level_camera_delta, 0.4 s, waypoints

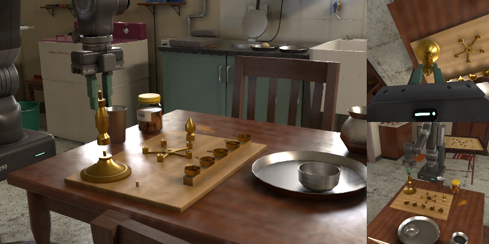R -192 246 1054, 0 100 0, 71 0 70, 25. Base. Camera 1181, -1 27 96, 100 2 0

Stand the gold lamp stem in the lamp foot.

R501504499500500500475 B500500500
